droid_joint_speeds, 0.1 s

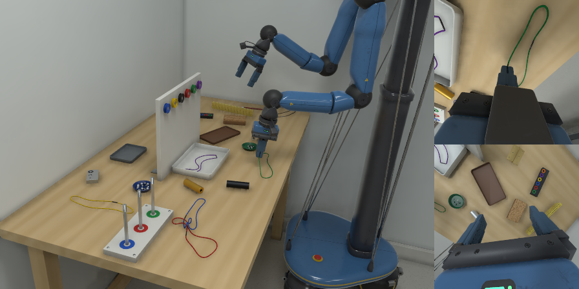R joints -20 8 115 0 -98 156, 517 -57 242, 39 14 -91, 66 -73 16, 94. L joints 17 -10 103 0 -85 -97, 389 310 57, 14 4 -99, -97 -17 -14, 2. Torso joints 797. Base. Camera 271 1738 756, 18 -89 -42, -98 -22 4

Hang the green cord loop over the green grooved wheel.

[0.00, 0.01, -0.02, 0.00, 0.01, 0.00, 0.00, -0.01, -0.23, 0.64, 0.01, 0.18, -0.15, 1.00, 0.000, 0.000, 0.000, 0.00]
